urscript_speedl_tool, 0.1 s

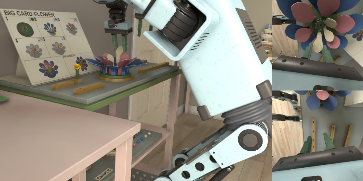R 44 87 1438, -10 99 -10, -97 -7 23, 40. L -61 143 1284, 12 97 23, -89 0 45, 33. Base. Camera 1085, 1 25 97, 100 -5 0

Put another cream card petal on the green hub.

speedl(in_tool([-0.042, -0.013, 0.006, 0.09, -0.31, -0.01]), a=5) # right
rq_move(163) # right
speedl(in_tool([0.014, 0.005, 0.039, 0.00, 0.00, 0.00]), a=5) # left
rq_move(186) # left
set_base([0.000, 0.000, 0.00])
